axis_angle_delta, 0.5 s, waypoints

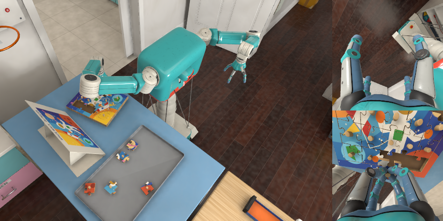R -259 -363 95, -1 1 -100, -94 33 1, 7, tips 0 -10 123, 10 0 123, 0 10 124, -10 0 123. L 369 205 211, 0 0 -100, 0 -100 0, 126, tips 0 73 123, 73 0 123, 0 -73 123, -73 0 123. Base. Camera 677 -901 1277, -35 46 -82, 76 65 5

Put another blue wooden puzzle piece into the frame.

right position: -0.1 -0.4 -4.1; rotation: 0.01 -0.01 1.00 2.1; gripper: 0.0; thumb: 0.0 0.8 -0.4; index: -1.3 0.0 -0.7; middle: 0.0 -1.3 -0.7; ring: 1.1 0.0 -0.6
left position: 0.0 0.0 0.0; rotation: 0.09 -1.00 -0.05 0.1
base: 0.0 0.0 0.0
